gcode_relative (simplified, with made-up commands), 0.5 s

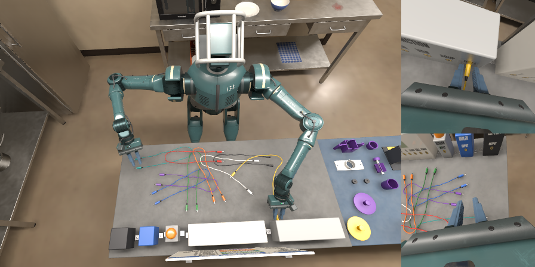R 412 -412 176, 61 19 -77, 29 -96 0, 23. L 665 291 58, 64 1 -77, 4 -100 2, 22. Base. Camera 748 -69 1159, -45 -2 -89, 1 100 -2

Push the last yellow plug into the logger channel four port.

T2 G91 G1 X-48.3 Y-18.0 Z30.8 A0.0 B-0.4 C-6.8 S21.5
